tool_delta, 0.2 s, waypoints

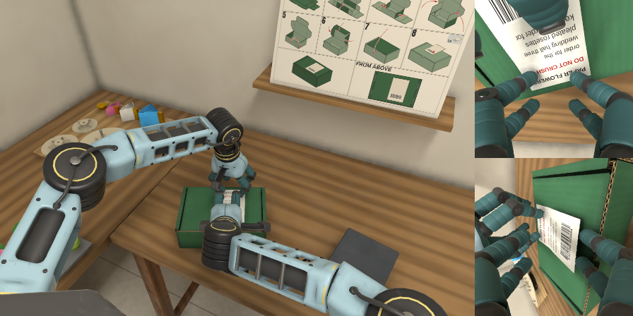R -37 638 535, 2 58 82, -1 82 -58, 53, tips 18 -33 131, 19 36 130, -19 34 131, -19 -34 131. L -28 655 641, 6 98 19, -93 -1 37, 34, tips 18 25 131, 19 -25 131, -19 -25 131, -19 26 131. Base. Camera 1509, -2 66 75, 100 3 0

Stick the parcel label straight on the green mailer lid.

R506505439483499501511t500500500i500510501m500499500r500501500 L513495481501499500505t501503501i500499500m500500500r500500500 B500500500
